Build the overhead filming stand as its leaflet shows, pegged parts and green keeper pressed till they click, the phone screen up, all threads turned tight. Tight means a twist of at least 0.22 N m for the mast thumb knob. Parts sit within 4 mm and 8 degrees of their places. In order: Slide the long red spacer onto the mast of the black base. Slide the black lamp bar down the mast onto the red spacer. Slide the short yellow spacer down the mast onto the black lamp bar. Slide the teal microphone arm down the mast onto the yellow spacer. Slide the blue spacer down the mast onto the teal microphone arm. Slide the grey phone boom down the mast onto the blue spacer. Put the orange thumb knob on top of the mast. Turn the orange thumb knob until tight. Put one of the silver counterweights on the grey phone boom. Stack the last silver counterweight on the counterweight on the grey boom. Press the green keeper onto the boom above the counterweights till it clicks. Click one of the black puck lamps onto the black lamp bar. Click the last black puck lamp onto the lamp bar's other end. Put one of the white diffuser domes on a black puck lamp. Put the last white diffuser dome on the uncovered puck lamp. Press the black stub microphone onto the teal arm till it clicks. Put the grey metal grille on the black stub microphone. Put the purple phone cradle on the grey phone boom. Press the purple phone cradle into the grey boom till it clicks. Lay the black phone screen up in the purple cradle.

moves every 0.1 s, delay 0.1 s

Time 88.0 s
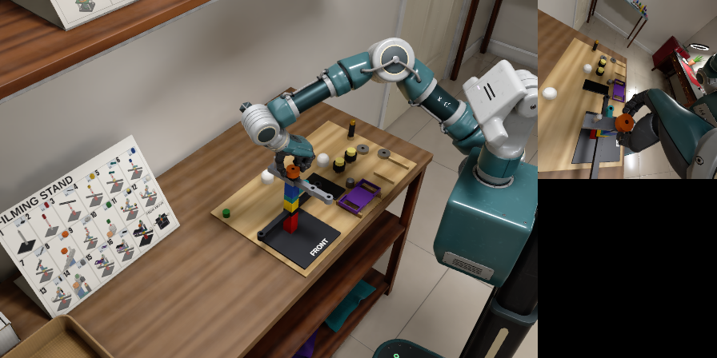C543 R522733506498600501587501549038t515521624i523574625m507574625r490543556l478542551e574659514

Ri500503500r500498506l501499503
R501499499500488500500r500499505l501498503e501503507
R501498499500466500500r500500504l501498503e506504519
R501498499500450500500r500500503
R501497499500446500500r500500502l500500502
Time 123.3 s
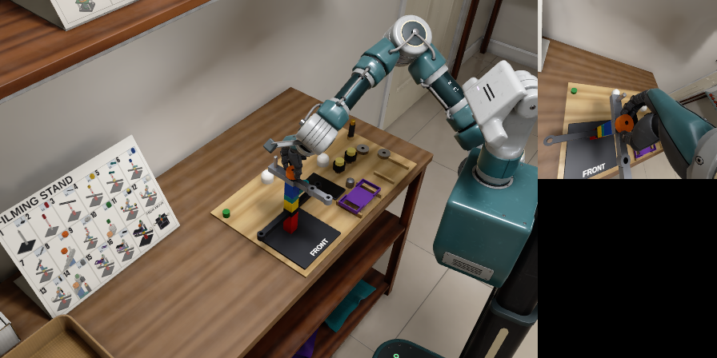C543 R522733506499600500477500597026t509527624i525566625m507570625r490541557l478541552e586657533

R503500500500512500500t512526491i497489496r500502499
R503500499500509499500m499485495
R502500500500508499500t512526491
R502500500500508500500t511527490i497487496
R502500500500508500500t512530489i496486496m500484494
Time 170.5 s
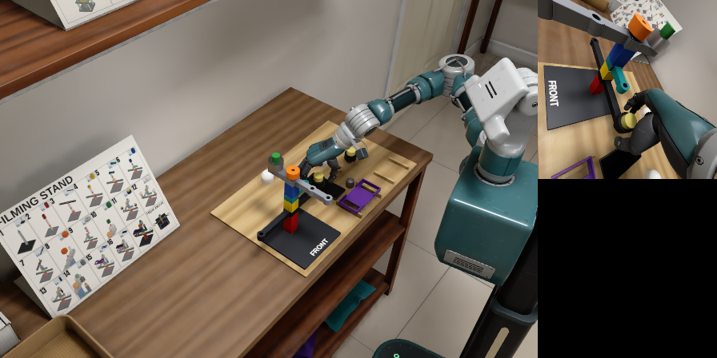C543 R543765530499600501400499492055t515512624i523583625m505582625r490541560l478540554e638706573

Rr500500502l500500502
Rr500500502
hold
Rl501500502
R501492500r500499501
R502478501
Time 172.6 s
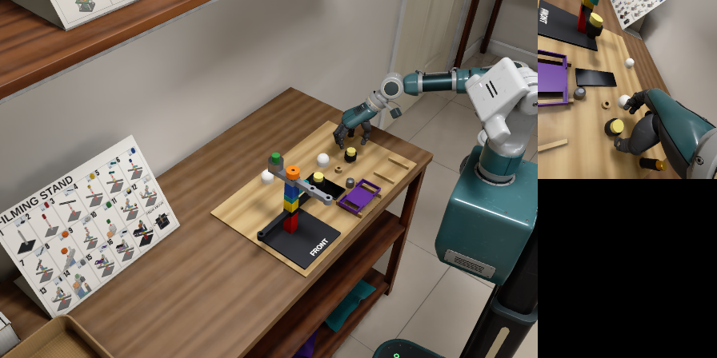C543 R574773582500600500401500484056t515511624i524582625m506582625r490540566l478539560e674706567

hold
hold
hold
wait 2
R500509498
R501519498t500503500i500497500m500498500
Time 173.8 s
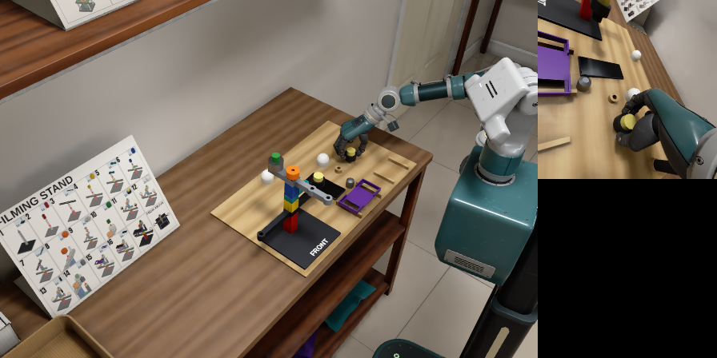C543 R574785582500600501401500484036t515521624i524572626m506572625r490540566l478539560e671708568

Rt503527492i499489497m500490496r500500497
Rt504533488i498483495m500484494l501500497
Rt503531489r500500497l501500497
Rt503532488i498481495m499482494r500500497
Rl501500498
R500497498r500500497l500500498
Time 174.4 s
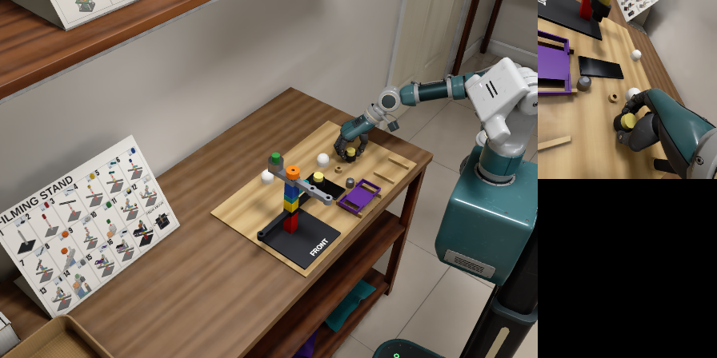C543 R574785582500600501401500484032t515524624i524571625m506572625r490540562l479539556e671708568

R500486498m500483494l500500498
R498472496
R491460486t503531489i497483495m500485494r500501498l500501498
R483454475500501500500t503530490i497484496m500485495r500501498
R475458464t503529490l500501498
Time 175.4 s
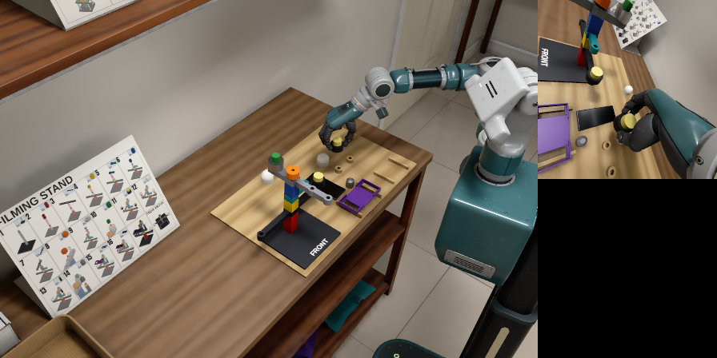C543 R557755558500600501401500486032t515524624i524571625m505571625r490541557l478541551e662705571

R468469453499501500500e457490506
R468468454499502500500e453488503
R468468454m501487495r500501500e449485499
R469468453500501500500e448482495
R469468453e448480491
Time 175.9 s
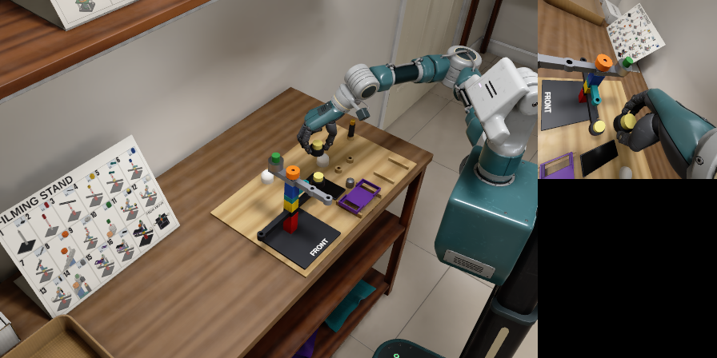C543 R539737533500600500401500488032t515523624i524571625m505571625r490542556l478541551e636698573

R468468454500501501500t502528491e448478486
R468468454500501501500
R469468454500501500500
R468469453500501500500
R467473452500502501500e454477468
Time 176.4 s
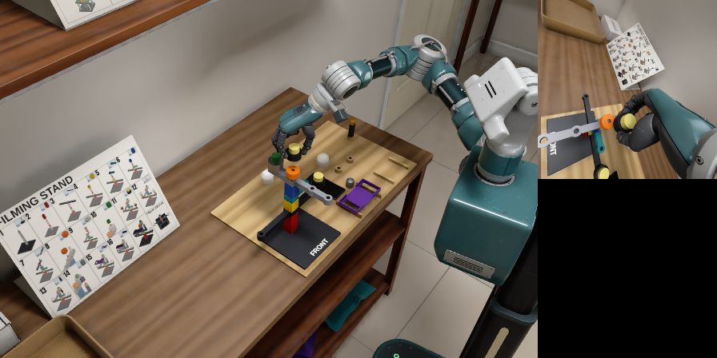C543 R521720509500600500401500490032t515523624i524570625m507571625r490543556l478541551e607686564

R467487451e456484466
R468504453500501500500e459494467
R475529464e468509476
R485549478e479521488
R494560490e489528499
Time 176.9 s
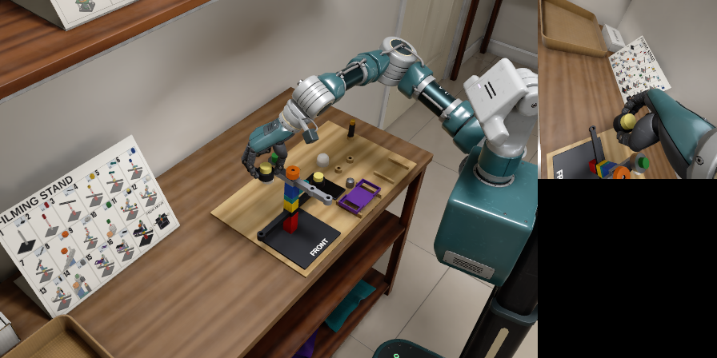C543 R504719484501600501400501492032t515523624i524570625m507571625r490543556l478541551e584680547

R499562496t503529491
R501561498500500501500
R501556499
R501542499
R501527499
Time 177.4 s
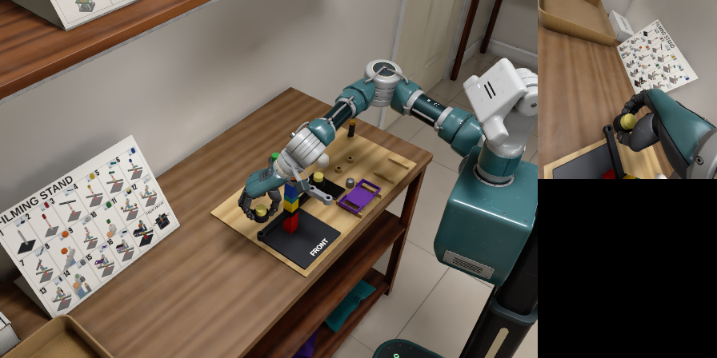C543 R502751482500600501400500492032t515523624i524570625m507571625r490543556l478541551e580697548

R501514499e498505498
R500506499
R500501498
hold
hold
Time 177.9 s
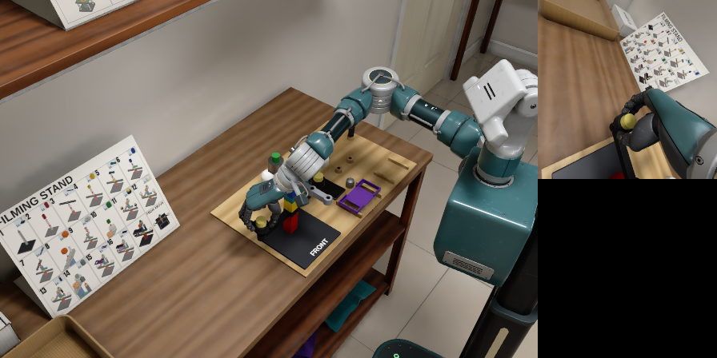C543 R502759482500600500400500492032t515523624i524570625m507571625r490543556l478541551e580701548

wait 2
R500501499
R500503500
R500504500
R500504499
R501505498t504528491
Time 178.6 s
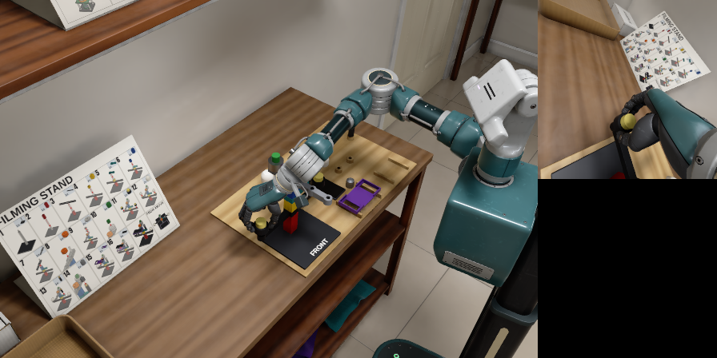C543 R502761482500600501400500492032t515523624i524570625m507571625r490543556l478541551e580701548

R501505498
R501504499
hold
hold
Rt503529490m499486495
hold
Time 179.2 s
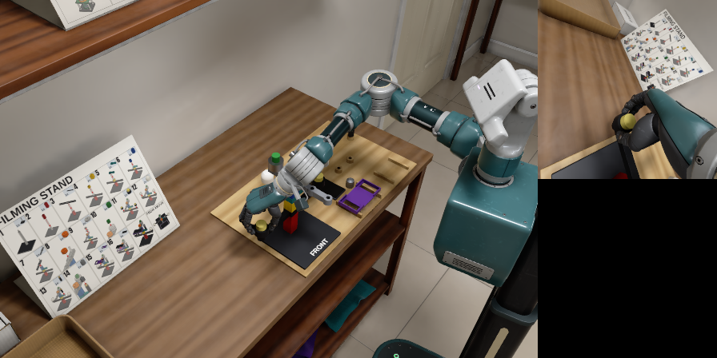C543 R502763482500600501400500492032t516523624i524570625m507571625r490543556l478541551e580703548

R500500499t505542482i497478493m499480492
R500502499t506547477i497474491m499477490
R500505498t506549475i496472490m499474489
R501507498
R501509499i496471489
R501513499
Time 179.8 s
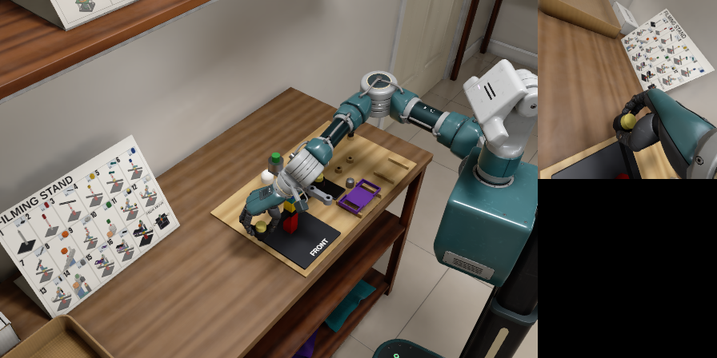C543 R502764482499600500400499492031t516524624i522571625m504570625r490543556l478541551e580704547

R501516500
R501520500
R501521500
R501521500t506550474i499472490
R501518500
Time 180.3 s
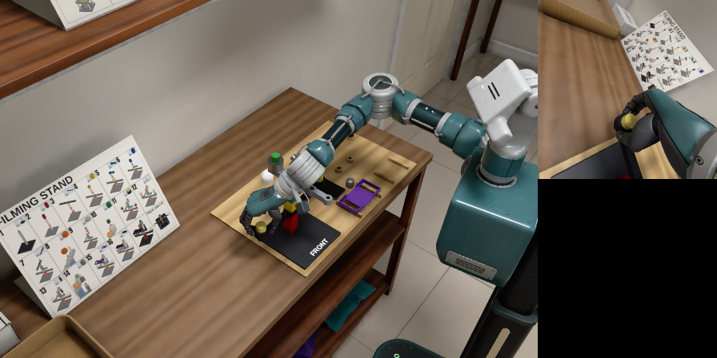C543 R502765482498600500400498492031t516524624i521570625m504569624r490543556l478541551e580705547

R501513500
R501508500
R501503500
R501501500
R501501499
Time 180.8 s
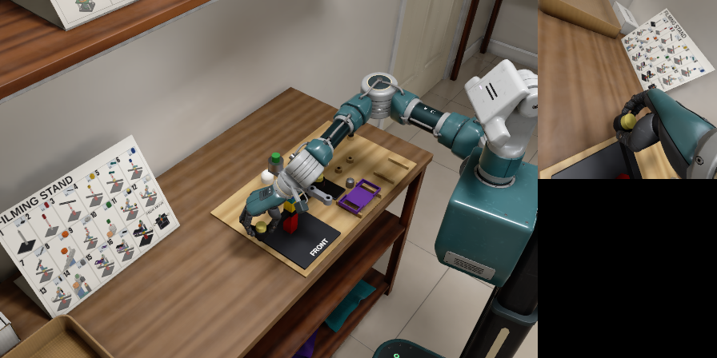C543 R502765482499600500400499492031t516524624i524570625m504569624r490543556l478541551e579705547

R501501499
Rt505549475i497473490m501477489
hold
Rt502527492i498486497m501488496
R501500498t499500500i498500500m499500500
Rt500499500i498502500m499501500
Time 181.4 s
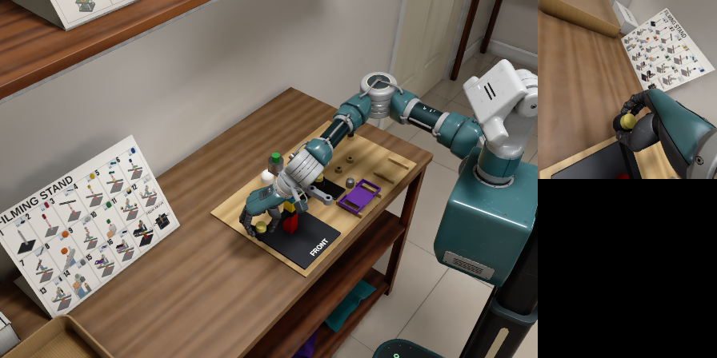C543 R502764482500600501400500492031t516523624i526569625m505569625r490543556l478541551e580705548

R501500499t500499500i499502500m499501500
Rt500499500i499502500m500501500
Rt500498500i500502500m500502500
Rt500491500i500508500m501509500r500499502l500500502
Ri500511500m502512500r500498506l500499503
Rt499494500i500508500m502508500r500499505l501497504
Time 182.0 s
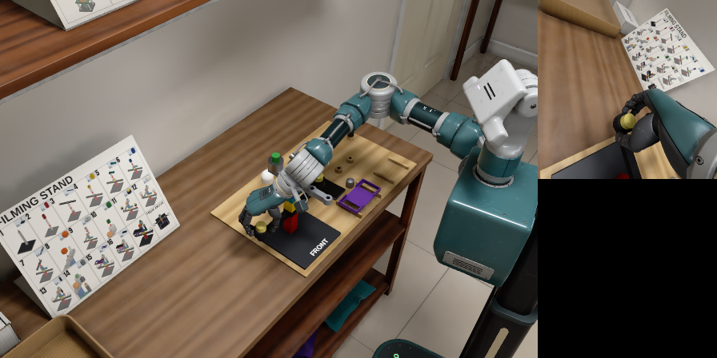C543 R502764482500600501400500492041t516519624i524575626m504574625r490543557l478541551e580705548

Ri500502500m502502500r500499503l501498505
Ri500498500m501498500r500500502l500500503
Rr500500502l500500503
Rt500501500r500500502
Rr500500502
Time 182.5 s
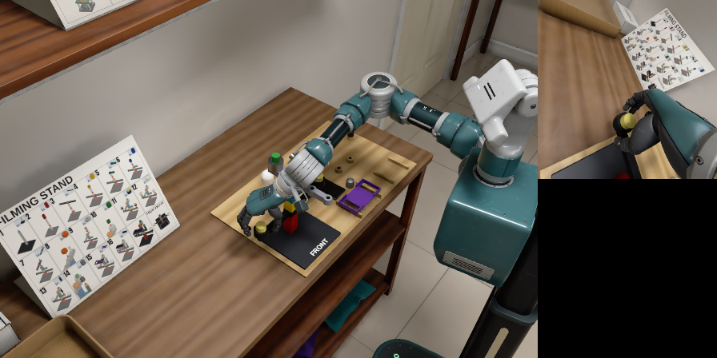C543 R502764482500600501400500492053t515513624i524581626m506580625r490541563l478539558e580705548

R501498499r500500502l501500502
R501487499
R500471499e501480500
R500454498r500499501e502471500
R500443498e503468499
R501437499
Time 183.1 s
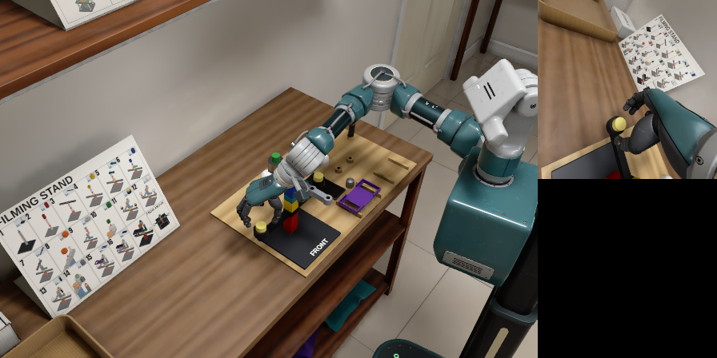C543 R502753482500600500400500492052t515513624i524581626m506580625r490541565l479539560e580697548

R501435500
R503436504
R507440512t500498500i500502500m500502500e514473504
R516454529e525482516
R523472544500499500500e535495527
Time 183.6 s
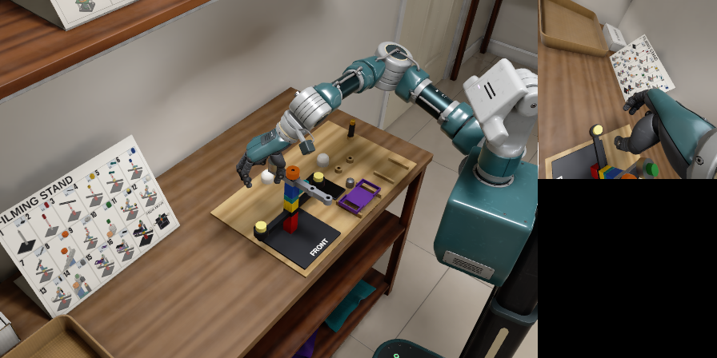C543 R503719485500600500400500492052t515513624i524581626m506581625r490540566l479539560e585681548

R527494552e541509533
R528512553500498500500e544518533
R528522552e547523531
R527525551e547523526
R527526550500499499500e546523521
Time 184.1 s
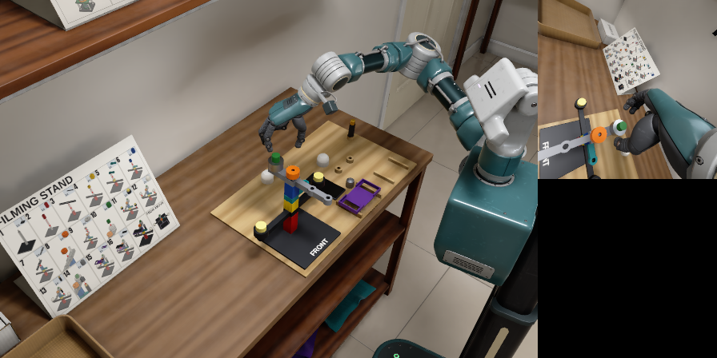C543 R518717513499600500401499490056t515512624i524582626m506582625r490540566l479539560e607685564

R527526551500498499500e547522517
R527525552501498500500
R528525551
R528525551500499500500
R527526551500499499500
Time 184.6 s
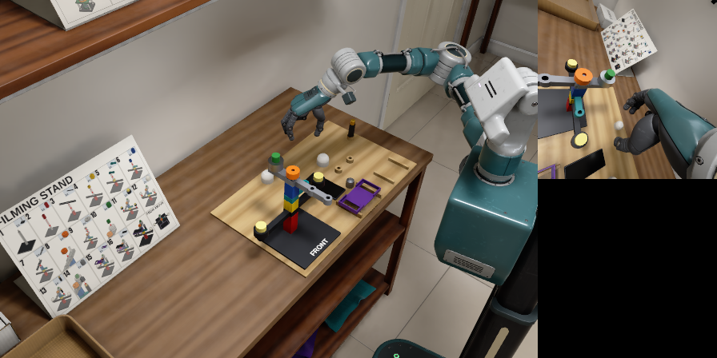C543 R532731542499600500401499488056t515512624i524582626m506582625r490540566l479539560e633697573

R526528550501499499500
R525532547501498500500
R522540542e526511498
R519547537e518508498
R515553528
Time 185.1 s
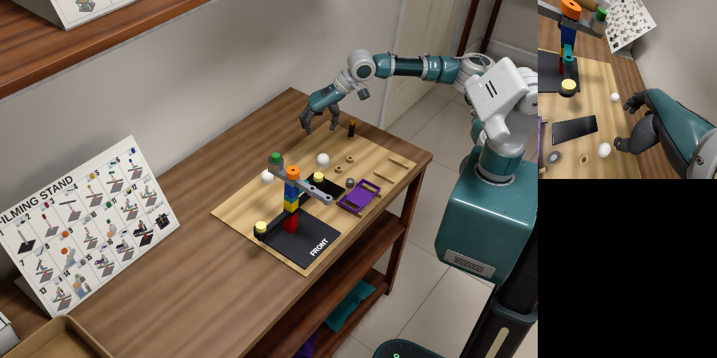C543 R546749569500600501401500485056t515512624i524582626m506582625r490540566l479539560e652704573

R511556520500499500500
R507550511
R504539505501500500500
R502524500
R500512498
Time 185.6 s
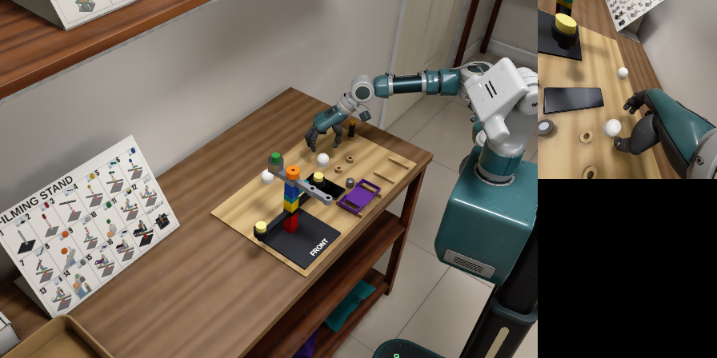C543 R552774579500600500401500484056t515512624i524582626m506582625r490540566l479539560e654711572

R500504498
hold
hold
hold
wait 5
R500508499
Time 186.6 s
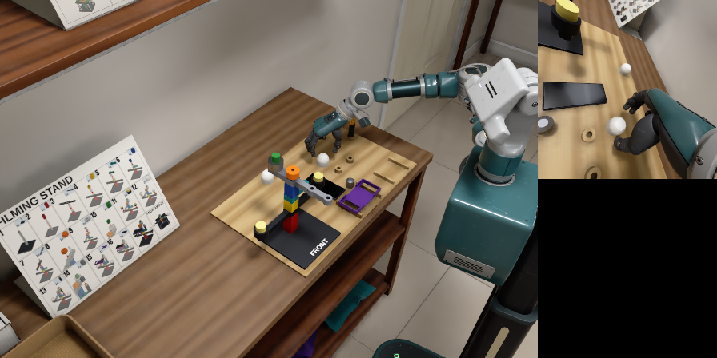C543 R552779579500600501401500484056t515512624i524582626m506582625r490540566l479539560e654712572

R499517499t500503500i500497500m500497500
R499521499t500509500i500492500m500492500
R500519498t500512500i500488500m500488500
R500511498t500511500i500488500m500488500
Rt500502500i499498500m500499500
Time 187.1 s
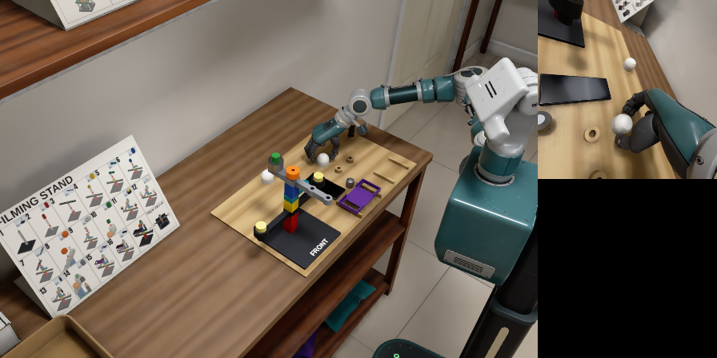C543 R551787579500600501401500484042t515519624i524575626m506575625r490540566l479539560e652714572

Rt500507499i499497499m500498499r500500498l500500498
Rt501514497i499495498m500496498r500500497l500500497
Rt501516496i499492498m500493498l501500497
Rt501517496i499490498m500491498r500500497l501500497
Rr500500497
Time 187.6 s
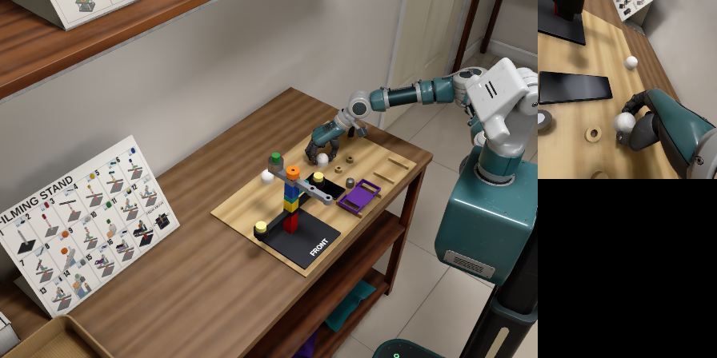C543 R551788579500600501401500484033t515523624i524572625m506572625r490540563l479539557e651715572

Rt501515496l500500498
R501497499t501516496r500500497l500500498
R501486498
R500471496r500501497l500501498
R498457491e507487500
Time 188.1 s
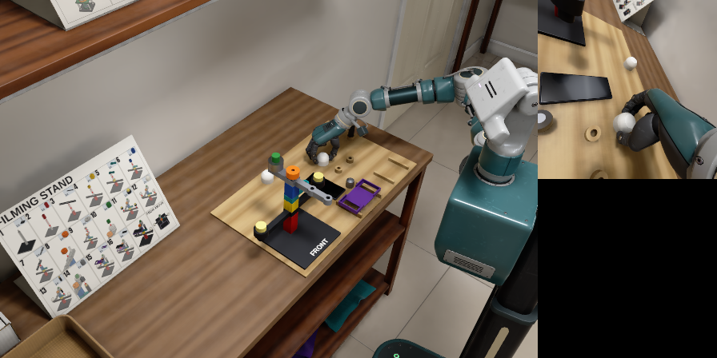C543 R551787579500600501401500484033t515523624i524571625m506571625r490540560l479539554e652714572

R498449483e507485500
R496449473500501500500r500501498l500501498e504484501
R494455463500502500500e500489500
R492464454500503500500e494493501
R491474446499503499500r499502499l500501499e488494502
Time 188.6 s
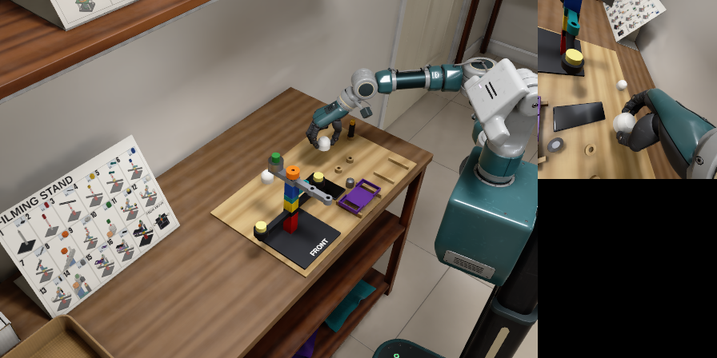C543 R549761568499600501401500486033t515523624i524571625m506571625r490541557l478541551e655707572

R490482442500503500500e482496502
R490486442500503500500e477497502
R491489445e474496502
R492492451499502500500e473497501
R495501467e481500500
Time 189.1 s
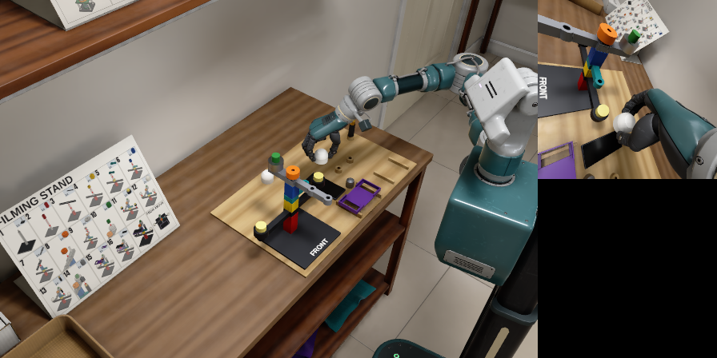C543 R545752542500600501400500491033t515523624i524571625m506571625r490543556l478542551e644704573

R498509483
R500509494
R500505497
R500502498
hold
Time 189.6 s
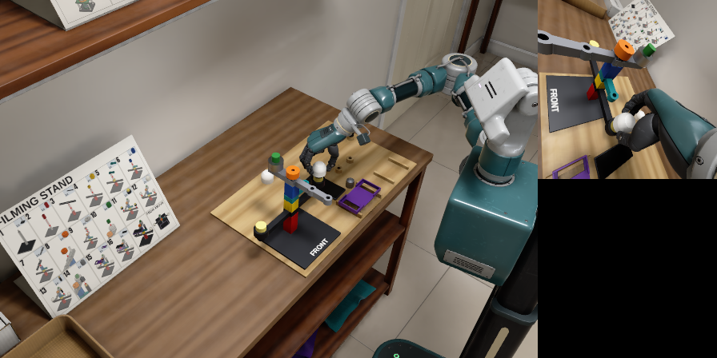C543 R542754530500600500400500492033t515523624i524571625m506571625r490543556l478542551e638705573

hold
hold
hold
R500501499502501500500
R501503499503501501500
R501504498503500501500
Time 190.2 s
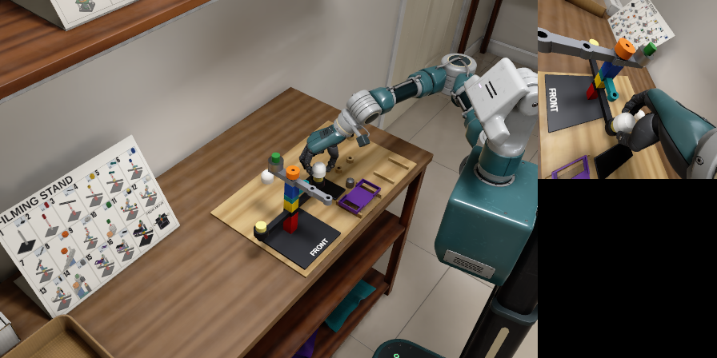C543 R542754530500600501400500493033t515523624i524571625m506571625r490543556l478542551e638705573

R501505499
R500505498
R500505499
R500504499
hold
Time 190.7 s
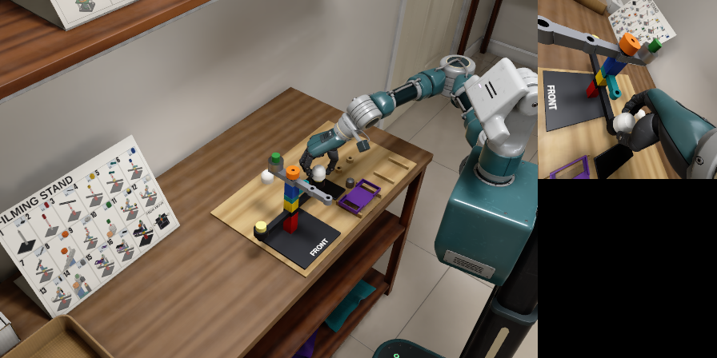C543 R542757530499600504400499493033t515523624i524571625m506571625r490543556l478542551e638706573

hold
hold
R501503498
R501507498t500512498i500494499m500493498
Rt500504499i500498499m500498499
R500501499t500499500i500501500m500501500
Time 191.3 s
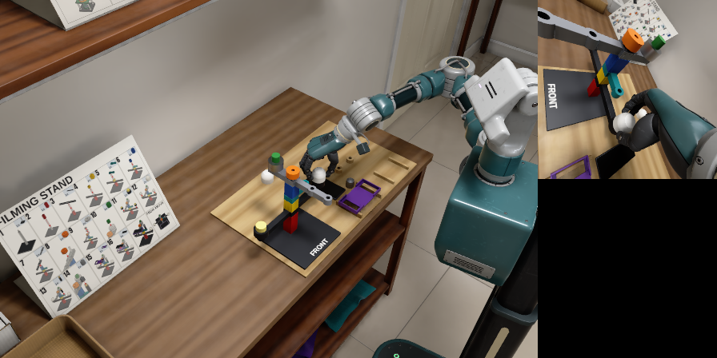C543 R543759530499600504400499493033t515523624i524571625m506571625r490543556l478542551e638707573

Rt500499500i499502500
Rt500499500i500502500m500502500
Rt500498500i500502500m500503500
Rt500494500i500505500m500506500r500499501l500499501
Rt500493500i500507500m500507500r500499502
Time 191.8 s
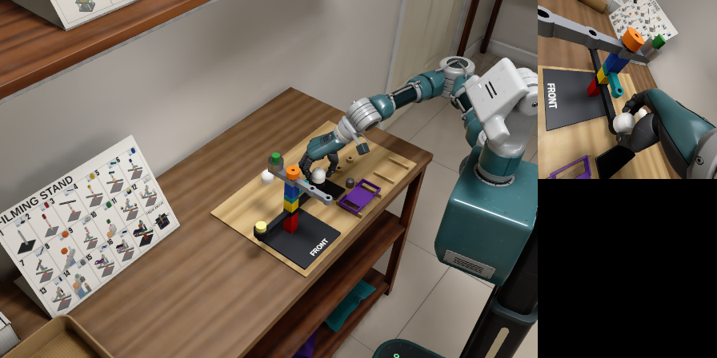C543 R542759530499600504400499493038t515521624i524573625m506573625r490543556l478542551e638707573

Rr500498506l501498505
Rr500499504l501499504
Rr501497505l501499506
Rr500498504
Rl501499504
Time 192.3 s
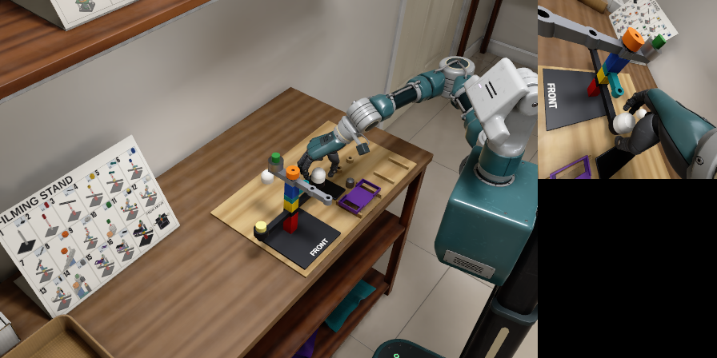C543 R542759530499600504400499493051t515514624i524580625m506580625r490540562l478540557e638707573

Rr500500502l500500502
Rl500500501
Rr500501501
Rr500501501
R500499501r500501501
R497496512
R491494524t500498500i500502500m500502500
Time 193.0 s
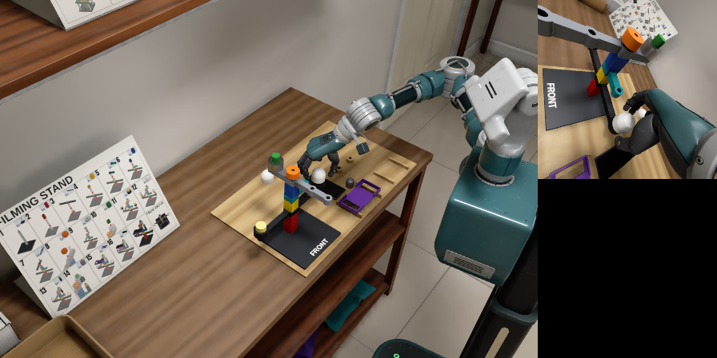C543 R542759531499600504400499492052t515514624i524580625m506580625r490540566l478539559e638707573

R477503532500499500500
R463516534499497500500e479503499
R454526531499496499500
R452529528499497500500
R454531525499497500500
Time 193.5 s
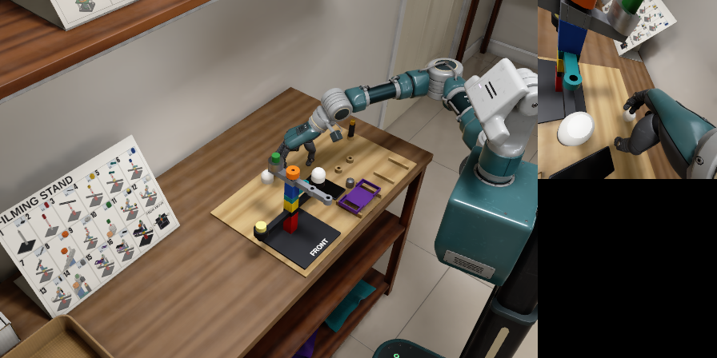C543 R525766548500600502401500488055t515512624i524582625m506582625r490540566l478539559e630708573

R458529523500497501500
R468522517500498501500
R479514511500499501500
R489506505
R495503501
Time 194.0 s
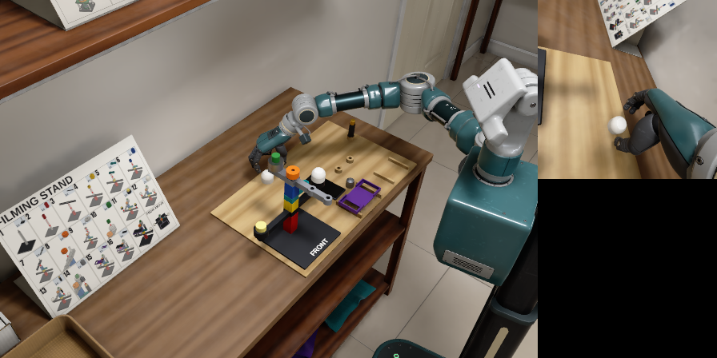C543 R507778559500600501401500485055t515512624i524582625m506582625r490540566l478539559e612716568

R498501499500499500500
hold
hold
hold
hold
R501509499
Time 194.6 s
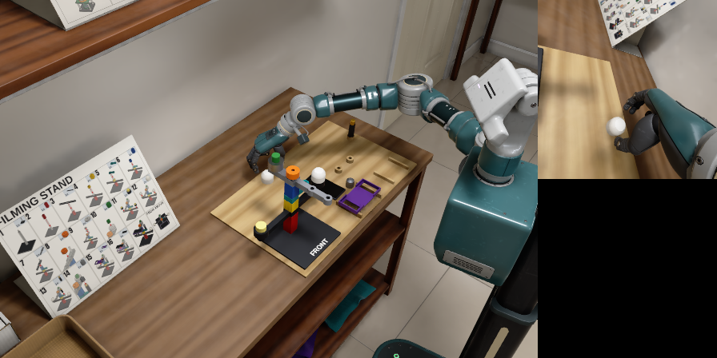C543 R506779559500600501401500484055t515512624i524582625m506582625r490540566l478539559e611717567

R500518499t500503500i500497500m500497500e497507497
R500522499501501500500t500509500i500491500m500492500e496507497
R500519498t500512500i500488500m500488500e497508497
R501512498t500511500i500488500m500488500e498507498
Rt500502500i500499500m500499500e499502499
